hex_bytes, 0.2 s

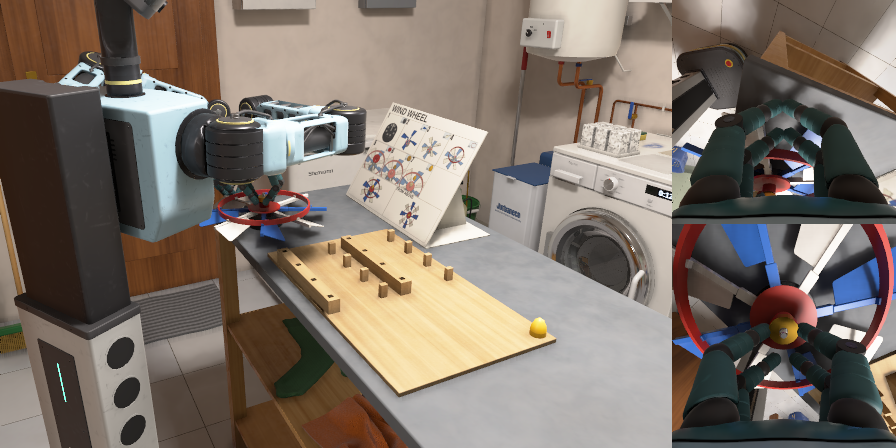R -185 475 1352, 0 100 0, 99 0 -13, 24, tips 18 -20 131, 19 20 131, -19 14 129, -19 -11 129. L -289 508 1498, 13 99 -11, 66 0 75, 0, tips 19 5 130, 19 -8 130, -19 -7 131, -19 7 131. Base. Camera 553, 0 37 93, 100 0 0

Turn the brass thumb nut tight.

81679B8077FA7FAD7CEB48008008008008008008008008008008097F4800800800800800800FFF800800800800800800800800800800800800800800800
